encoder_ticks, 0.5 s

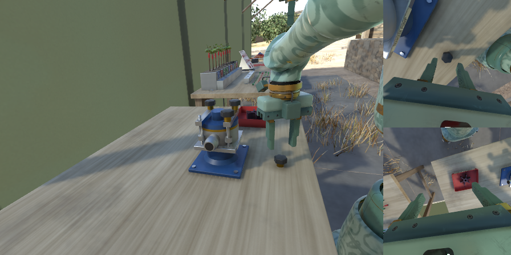R joints 134 53 -97 112 -107 129 -165, 399 -244 369, 0 0 -100, 0 100 0, 110. L joints 99 49 -111 120 -125 86 -15, 403 208 68, -1 0 -100, -89 -46 1, 45. Torso joints 320. Base. Camera 401 707 309, 42 -84 -36, -91 -41 -11
3572,2652,949,3321,826,3511,166,110,3170,2602,780,3409,630,3022,1879,45,320,0,0,2048

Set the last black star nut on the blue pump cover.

3571,2652,949,3321,826,3511,166,110,3142,2598,776,3398,607,3000,1909,45,320,0,0,2048
